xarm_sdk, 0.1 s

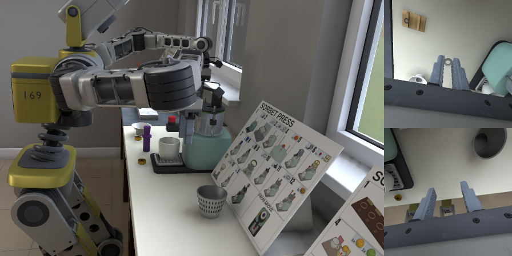R 339 -169 182, 0 0 -100, 9 -100 0, 46. L 490 307 195, 0 0 -100, 8 -100 0, 15. Base. Camera 142 -1063 497, 22 93 -30, 97 -21 8
right.set_servo_cartesian([339.0, -169.0, 181.8, 179.8, 0.1, 4.9])
right.set_gripper_position(358)
left.set_servo_cartesian([489.7, 307.0, 194.7, -179.8, 0.1, 4.8])
left.set_gripper_position(117)
base.move(0.0, 0.0, 0.0)

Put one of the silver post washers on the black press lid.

right.set_servo_cartesian([339.0, -169.1, 181.7, 179.9, 0.1, 4.9])
left.set_servo_cartesian([484.7, 267.7, 230.7, -179.8, 0.1, 5.8])
left.set_gripper_position(80)
base.move(-0.1, 0.0, 0.0)
